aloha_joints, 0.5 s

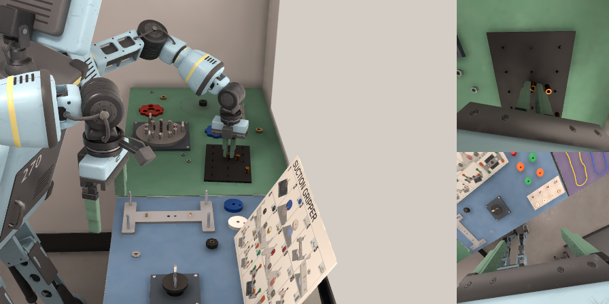R joints -1 135 35 96 132 -91 29, 436 -345 390, 0 0 -100, 0 -100 0, 110. L joints -51 115 42 82 103 -61 100, 476 524 31, 0 0 -100, 100 -2 0, 11. Torso joints 461. Base. Camera 833 -1208 1047, -18 85 -50, 97 23 4
[-0.892, 2.010, 0.730, 1.438, 1.805, -1.067, 1.741, 0.10, -0.021, 2.363, 0.613, 1.677, 2.307, -1.586, 0.503, 1.00, 0.461, 0.000, 0.000, 0.000]

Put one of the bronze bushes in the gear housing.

[-0.772, 1.968, 0.725, 1.486, 1.791, -1.172, 1.750, 0.00, -0.020, 2.363, 0.613, 1.678, 2.307, -1.586, 0.504, 1.00, 0.461, 0.000, 0.000, 0.000]
